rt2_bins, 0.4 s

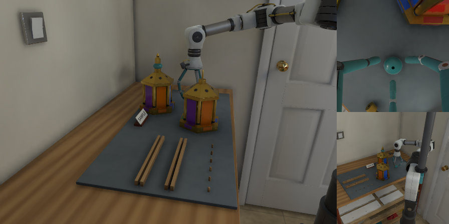R 282 -650 40, 0 0 -100, -14 -99 0, 60, tips 0 -37 199, 31 18 199, -32 18 200. Base. Camera 915 326 441, -42 -82 -38, -89 45 2

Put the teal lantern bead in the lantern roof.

0 128 128 123 126 127 126 168 128 128 128 128 128 128 128 128 128 128 128 128
